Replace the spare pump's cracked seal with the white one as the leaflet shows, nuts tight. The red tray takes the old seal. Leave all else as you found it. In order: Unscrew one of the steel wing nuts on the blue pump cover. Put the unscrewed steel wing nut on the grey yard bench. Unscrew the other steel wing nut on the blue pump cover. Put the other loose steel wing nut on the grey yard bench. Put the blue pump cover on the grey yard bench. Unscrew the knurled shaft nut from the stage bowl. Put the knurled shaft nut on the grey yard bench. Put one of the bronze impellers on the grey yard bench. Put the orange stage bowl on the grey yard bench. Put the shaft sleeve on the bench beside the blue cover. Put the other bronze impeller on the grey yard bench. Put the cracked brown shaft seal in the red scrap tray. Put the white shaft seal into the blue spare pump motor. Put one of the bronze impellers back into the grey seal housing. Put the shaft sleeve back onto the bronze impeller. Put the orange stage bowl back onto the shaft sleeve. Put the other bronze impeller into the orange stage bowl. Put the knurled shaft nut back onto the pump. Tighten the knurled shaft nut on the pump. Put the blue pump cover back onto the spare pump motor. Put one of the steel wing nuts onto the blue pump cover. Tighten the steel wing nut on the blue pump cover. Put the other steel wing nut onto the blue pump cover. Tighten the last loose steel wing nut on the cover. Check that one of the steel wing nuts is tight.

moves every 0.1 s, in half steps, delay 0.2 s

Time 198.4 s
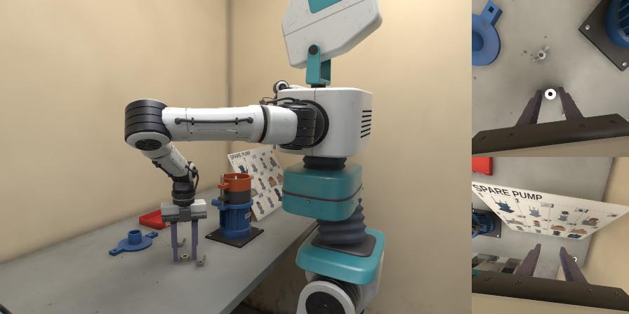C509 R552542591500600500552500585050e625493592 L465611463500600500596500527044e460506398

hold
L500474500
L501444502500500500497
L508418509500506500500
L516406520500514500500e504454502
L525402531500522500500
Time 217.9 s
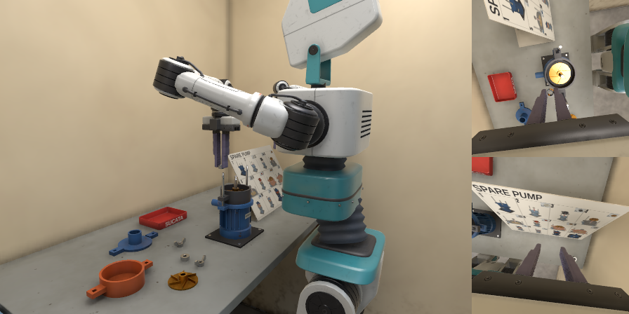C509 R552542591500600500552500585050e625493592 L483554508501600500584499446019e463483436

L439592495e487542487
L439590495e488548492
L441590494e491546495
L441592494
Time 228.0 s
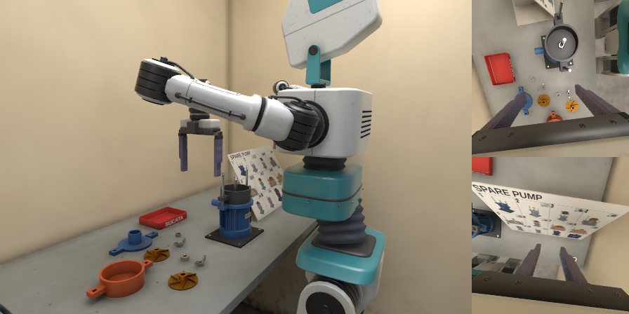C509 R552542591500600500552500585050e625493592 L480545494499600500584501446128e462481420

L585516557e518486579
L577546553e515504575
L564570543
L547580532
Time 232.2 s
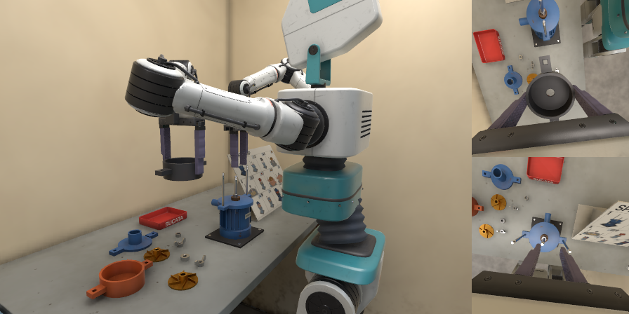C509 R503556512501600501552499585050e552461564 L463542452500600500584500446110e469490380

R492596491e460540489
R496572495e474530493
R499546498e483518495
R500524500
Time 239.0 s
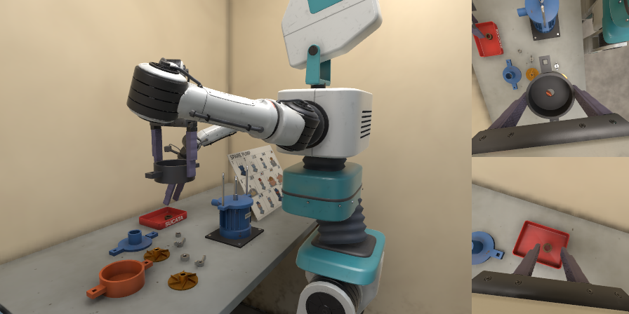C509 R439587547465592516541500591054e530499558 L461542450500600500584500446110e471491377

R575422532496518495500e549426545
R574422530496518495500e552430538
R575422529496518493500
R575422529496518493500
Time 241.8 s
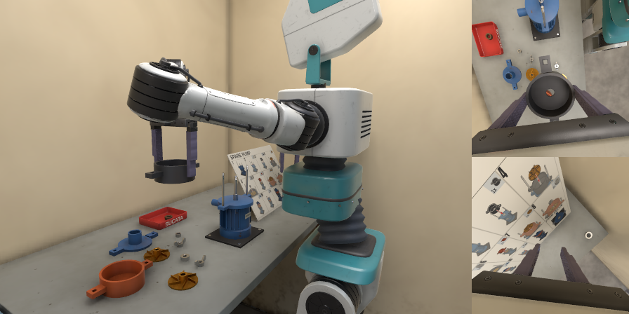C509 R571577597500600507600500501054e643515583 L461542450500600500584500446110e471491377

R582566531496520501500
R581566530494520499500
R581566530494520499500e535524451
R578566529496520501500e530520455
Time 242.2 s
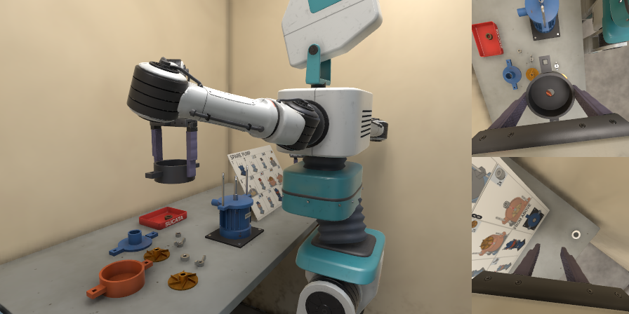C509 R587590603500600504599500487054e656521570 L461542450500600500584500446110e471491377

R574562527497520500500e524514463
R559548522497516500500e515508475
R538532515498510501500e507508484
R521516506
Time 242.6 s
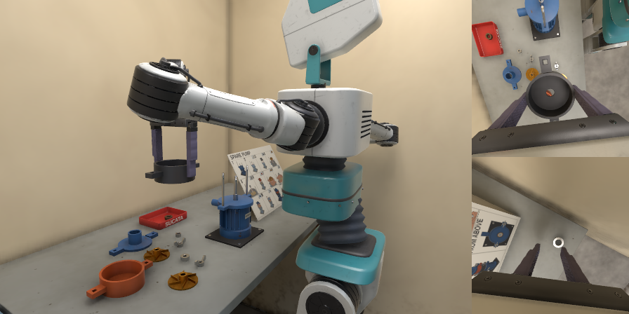C509 R602603609500600500596500474054e661525562 L461542450500600500584500446110e471491377

hold
hold
hold
R500510500
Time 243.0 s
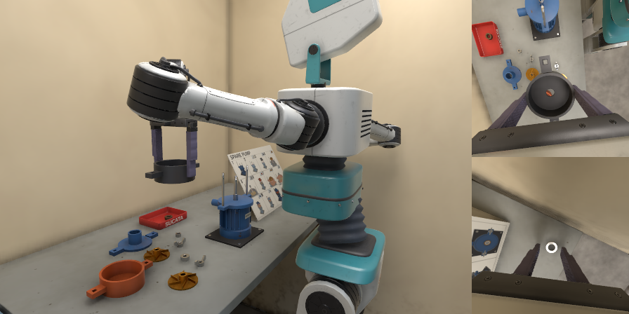C509 R605605610499600500596501472054e661525561 L461542450500600500584500446110e471491377

R502520499
R502522499
R502520499
R503514500
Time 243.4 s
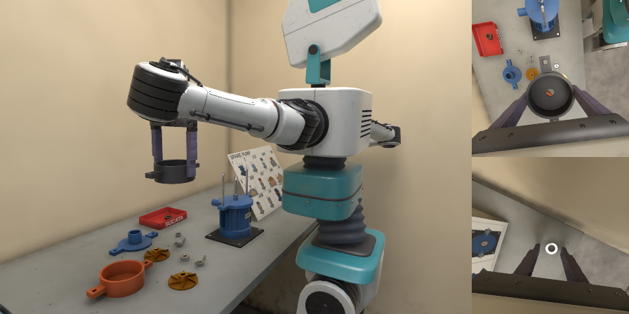C509 R605608609500600500596500472054e661525561 L461542450500600500584500446110e471491377

R502510499500500500460
R500506500500500500460
R500504500500500500460
R500502500500500500460e499508498
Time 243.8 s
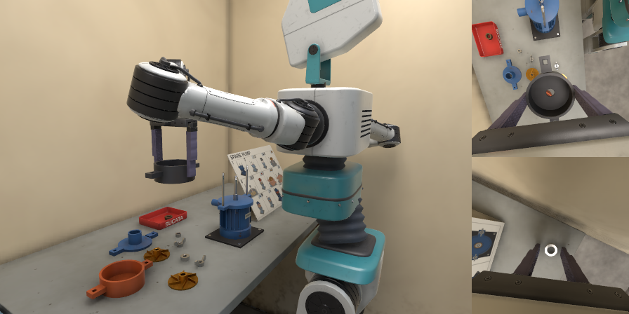C509 R605610609500600500596500472050e661525562 L461542450500600500584500446110e471491377

R500500500500500500469
hold
hold
hold
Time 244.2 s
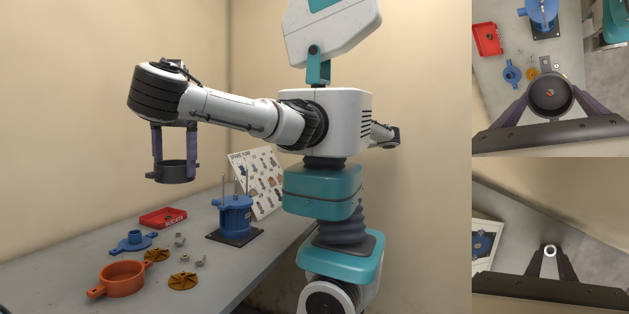C509 R605611609500600500596500472030e661526562 L461542450500600500584500446110e471491377

hold
R483486483
R464472465
R445458449e495498509
R434448438e490498516
R430444433e486494524
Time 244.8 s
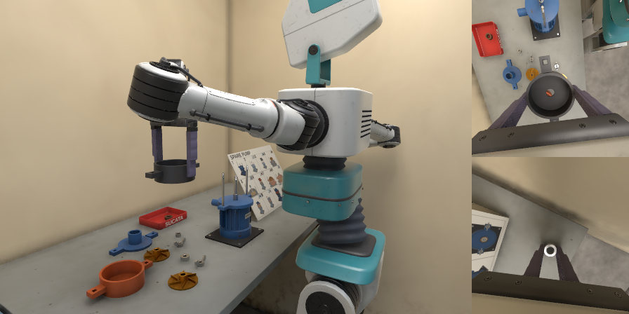C509 R600606604500600500596500472030e661525562 L461542450500600500584500446110e471491377

R430444433e476476540
R430446433e465468552
R429446432e457466558
R429446432e443470562
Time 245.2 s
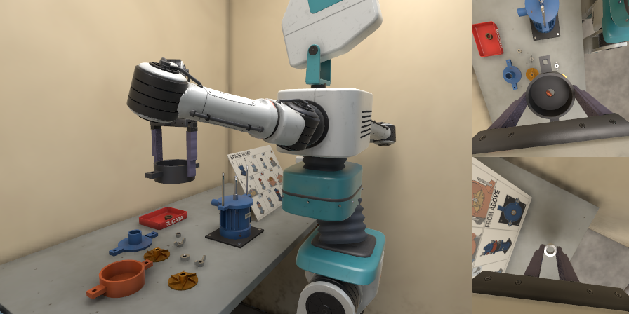C509 R583593588500600501596500472030e656521570 L461542450500600500584500446110e471491378

R429446432e435464566
R429444432e419452569
R427444433
R429444432
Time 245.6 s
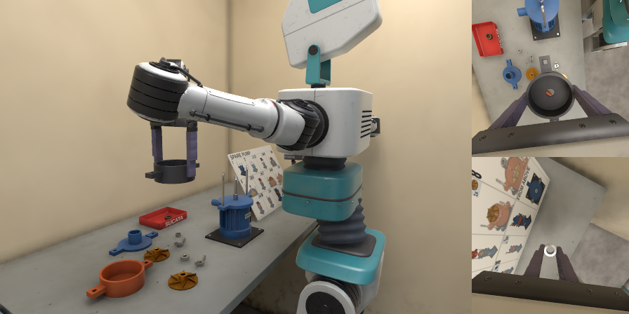C509 R567581573500600501596500472030e641512585 L461542450500600500584500446110e471491378

R429444432e387422545
R427444430e380412531
R426444431
R427446433
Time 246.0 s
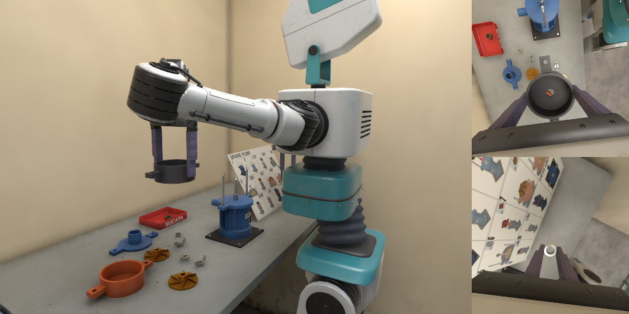C509 R554570560501600501596500472030e616495595 L461542450500600500584500446110e470491378

R427444433
R426444431
R425444430e398438467
R425446430e403442458
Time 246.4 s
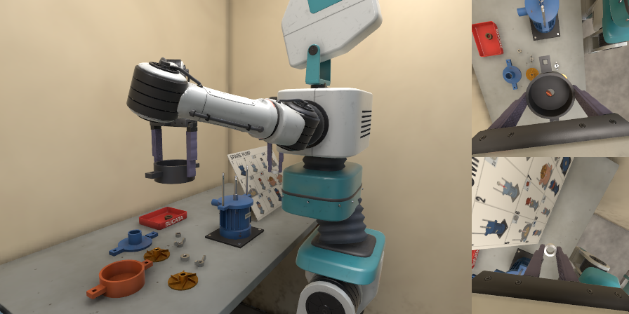C509 R539558545501600501596500472030e591479593 L461542450500600500584500446110e471491378

R425452430e408452451
R422468427498500501500e407466447
R421486425e406478442
R421508425e407492439
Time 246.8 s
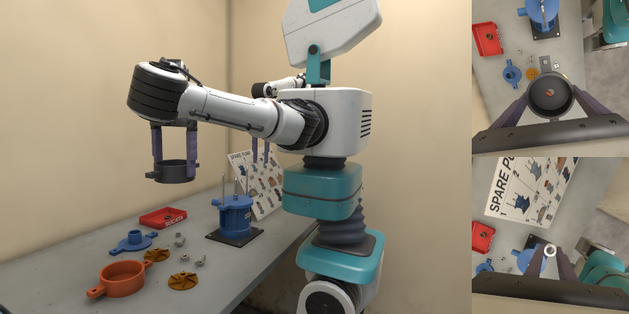C509 R522547529501600501596500472030e569469582 L461542450500600500584500446110e470491378

R425526430e414504442
R439532444
R458526462
R478514482
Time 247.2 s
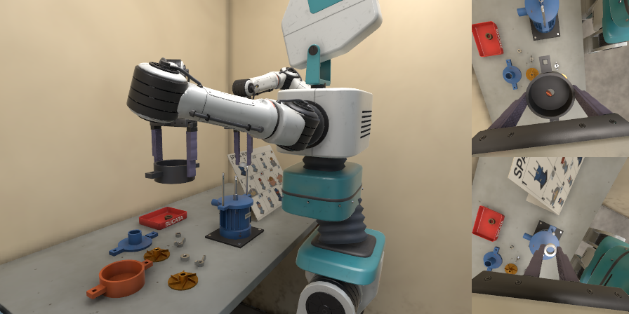C509 R506550514501600501596499472030e551468569 L461542450500600500584500446110e471491378

hold
hold
hold
R500500500
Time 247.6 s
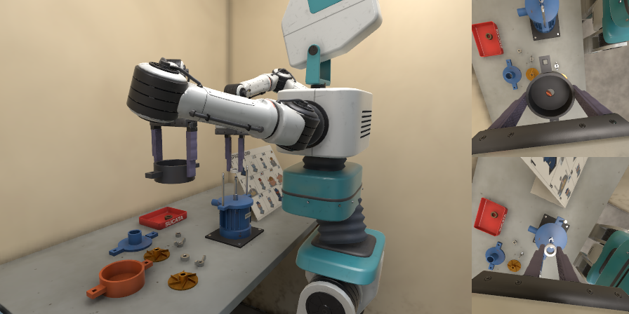C509 R502552510500600500596500472030e548469567 L461542450500600500584500446110e471491377

hold
R503506500
R503516500
R503522500
R503522500
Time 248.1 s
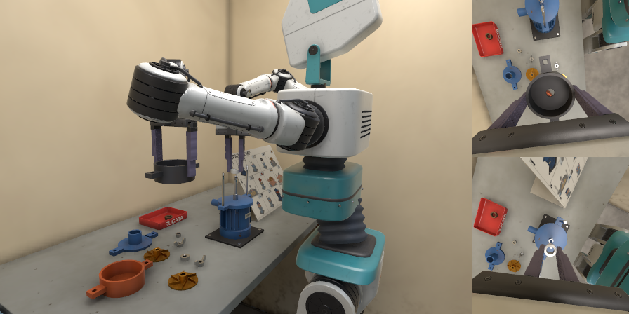C509 R502554510500600500596500472030e548470568 L461542450500600500584500446110e471491377

R501530502
R500546500
R500558500
R500558500
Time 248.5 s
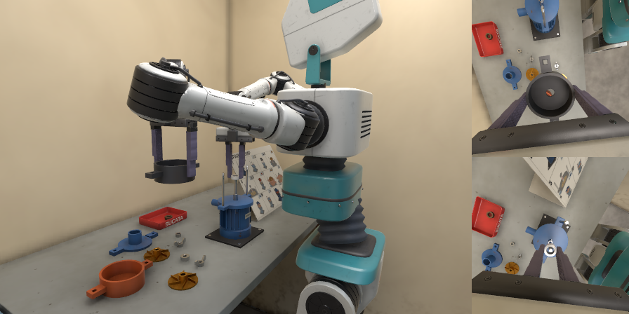C509 R502561510500600500596500472030e546473568 L461542450500600500584500446110e471491377

R500548500e487516497
R502534499
R502526499
R500526500
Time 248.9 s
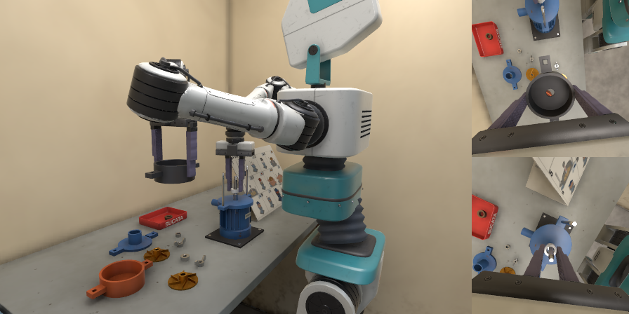C509 R502572510500600500596500472030e543478567 L461542450500600500584500446110e471491377

R498526501
R500520500
R500514500
hold
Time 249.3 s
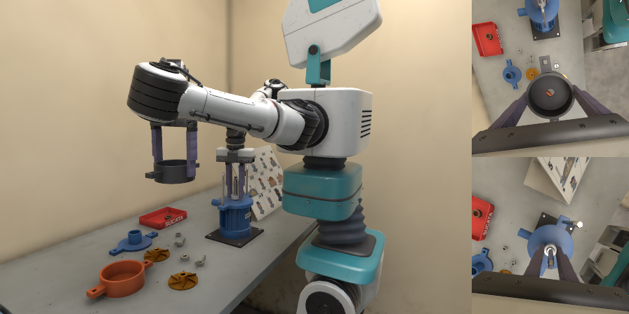C509 R502577510500600500596500472030e541480567 L461542450500600500584500446110e471491377

hold
R500504500500500500524
hold
hold
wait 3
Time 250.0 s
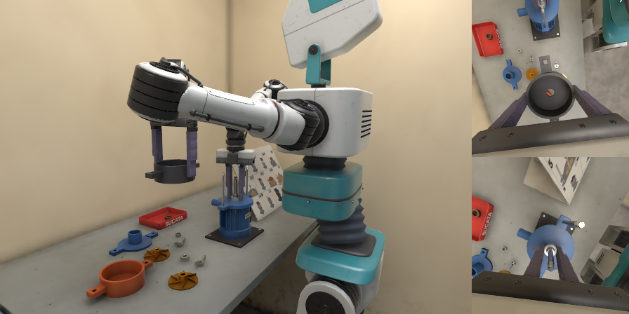C509 R502578510500600500596500472045e541481567 L461542450500600500584500446110e471491377

R500484500
R500458500
R500430500
R501406502
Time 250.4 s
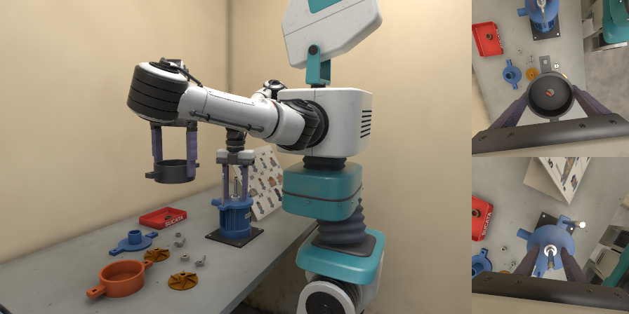C509 R502576510500600500596500472054e542479567 L461542450500600500584500446110e471491377

R499396506500500500496e533452502
R499400511e533456502
R498420533e534472513 L507498512
R496448565 L522498534
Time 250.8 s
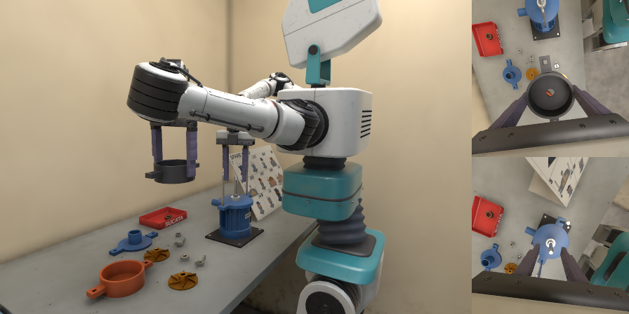C509 R502555511499600500596501472054e549469568 L461542450500600500584500446110e471491377

R493468593 L540498558
R492478607 L553498578
R492484610 L561500587e475466583
R492486610 L563500590e480464589
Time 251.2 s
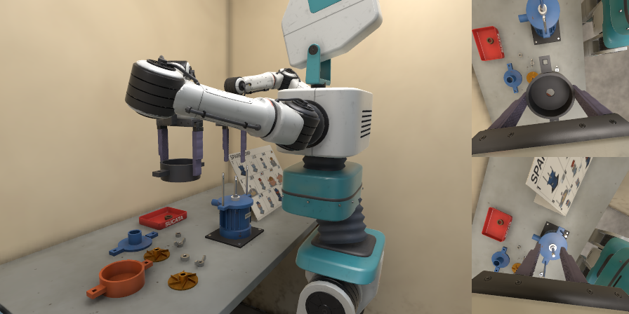C509 R501544526500600500596500472050e559470577 L467542459500600499585500447110e466488388

R492486610 L563498590e485470595
R492488610 L563498590e491474600
R492490610 L562500592e498476602
R492492610 L562500592e505478604
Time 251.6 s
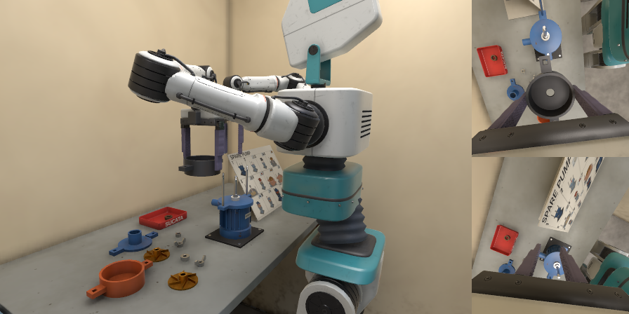C509 R499541553500600499596500472050e567474584 L483543481500600499584500446110e462481410

R492494610 L563500590e514482605
R492494610 L562498589e521484602
R493496609 L555498579e524490586
R492498610 L542498561e522494565
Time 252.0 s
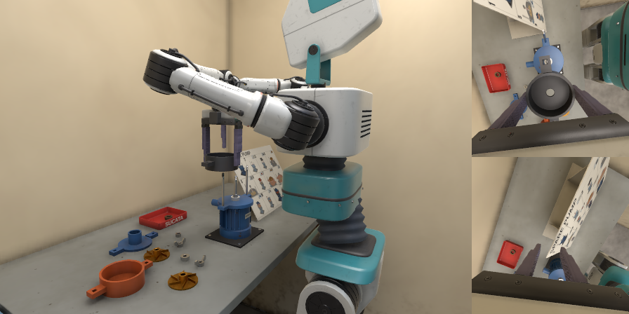C509 R497539578500600499596500472050e571477588 L496543501500600499584500446110e465476433

R493500596 L525498537e515496537
R494500572 L508498516
R495498545 L500498503
R497498518
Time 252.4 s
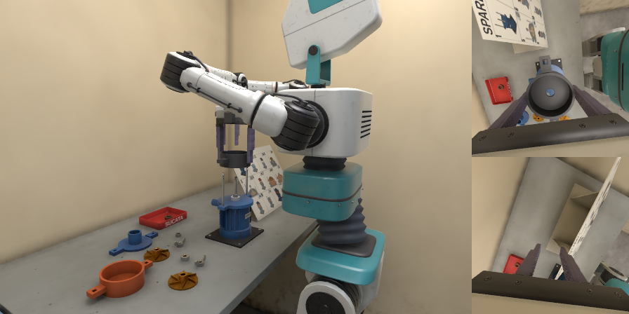C509 R495539598500600499596500472050e569480588 L502543510500600500584500446110e469476443

hold
hold
hold
L500506497
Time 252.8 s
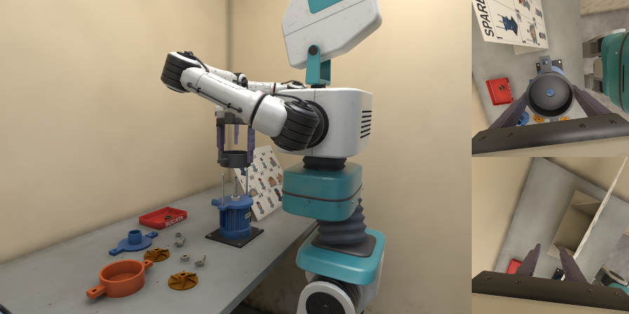C509 R495539601500600500596500472050e569481588 L502543510500600500584500446110e469476443

L501516494500502500500
L501520494
L500520500
L501532502
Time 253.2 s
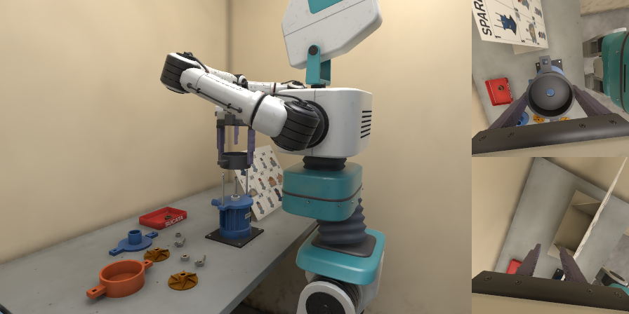C509 R495539601500600500596500472050e569480588 L502546509500600500584500446110e468477443

L500546500
L500556500
L500562500
L499564498
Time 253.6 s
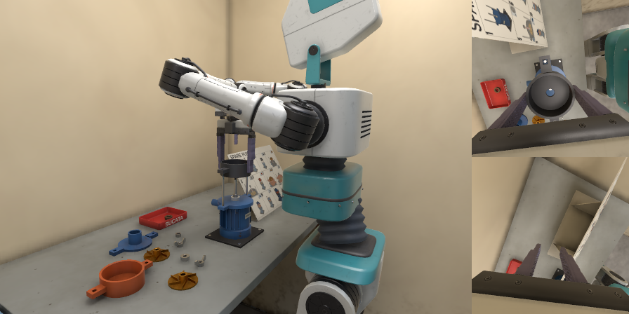C509 R495539601500600500596500472050e569480588 L502555509500600500584500446110e466482444

L500562500
L500552500
L500542500
L500530500e498512504
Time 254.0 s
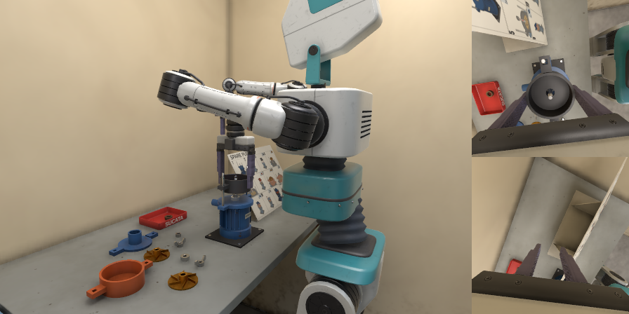C509 R495539601500600500596500472050e569480588 L502570509500600500584500446110e465489446

L500520500e500504503
hold
L500500500
hold
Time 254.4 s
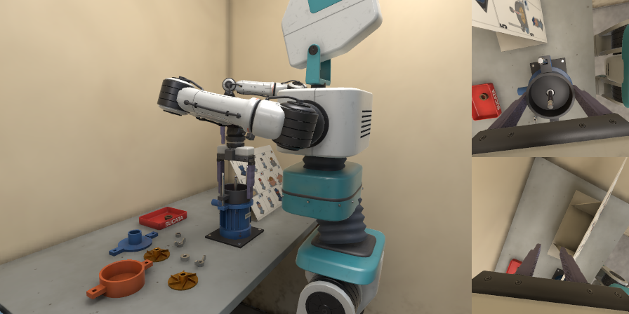C509 R495539600500600500596500472050e569480588 L502575509500600500584500446110e465490447

hold
L500502500500500500518
hold
hold
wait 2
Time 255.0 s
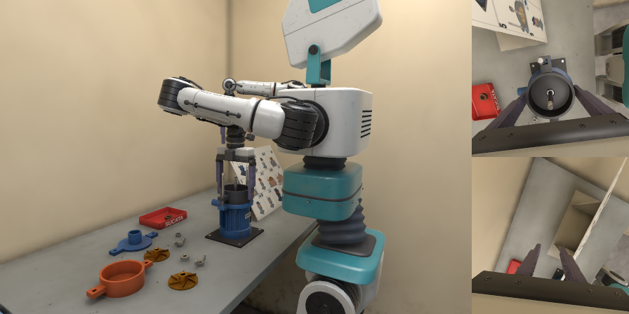C509 R495539601500600500596500472050e569480588 L502575510500600500584500446128e465491447

hold
L500486500
L500462500
L499436498
L497416497
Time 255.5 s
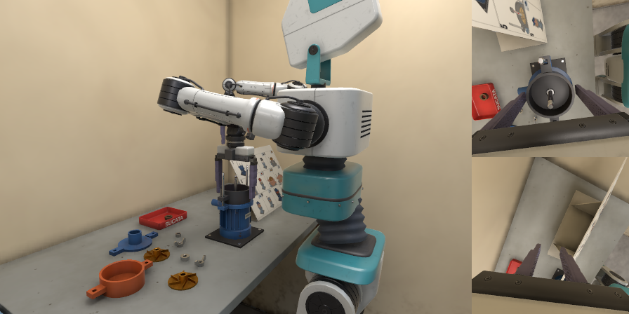C509 R495539601500600500596500472050e569480588 L502570509500600500584500446128e465489446

L485410491500500500460
L468416480500500500460
L449428466500500500460
L435440455500500500460
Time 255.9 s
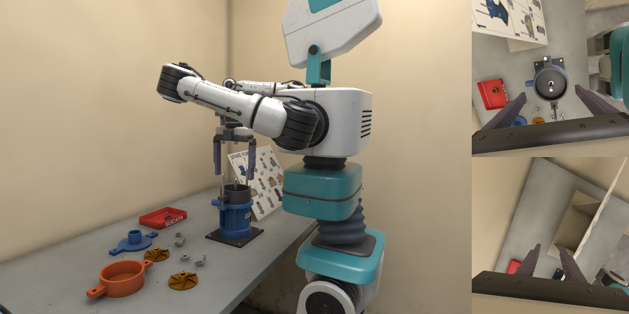C509 R495539601500600500596500472050e569480588 L498551506500600501584500446113e465481440

L424462448500500500460e489492426
L416490445497500500460e488506425
L417520446497498500460
L425548450498498501460
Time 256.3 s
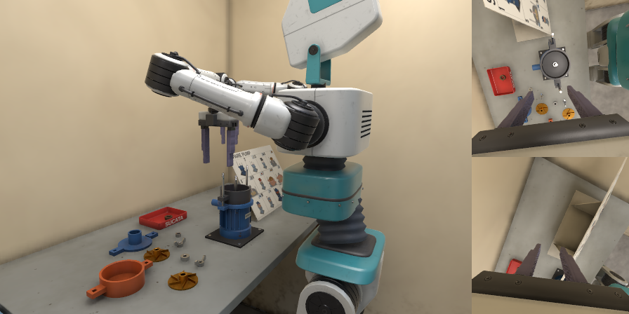C509 R495539600500600500596500472050e569480588 L481545495501600501584500446088e463480424

L432564455500500503460
L437572458498500501478
L440576461
L440578461
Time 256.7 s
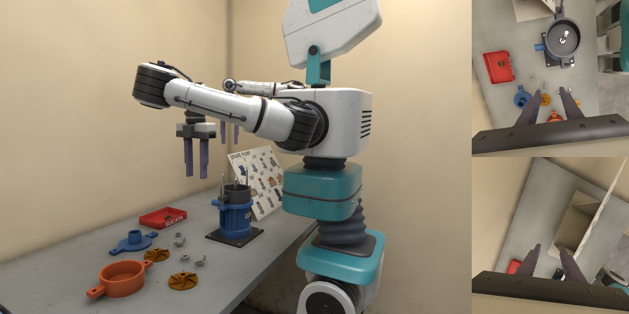C509 R495539600500600500596500472050e569480588 L468557486500600500584500446042e460488411

L442578460e500532462
L442576460
L440576461501500502500
L439578460
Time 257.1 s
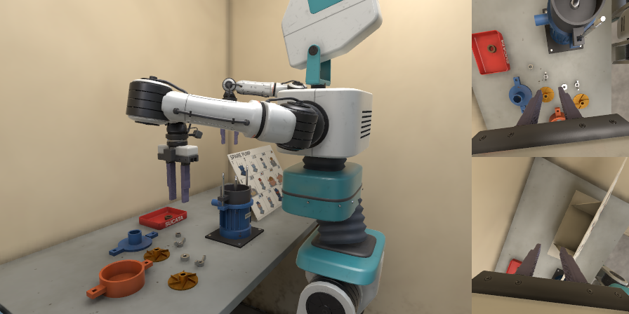C509 R495539600500600500596500472050e569481588 L455574477500600500584500446042e459497403

L445580465
L459586472
L473580483
L488564492
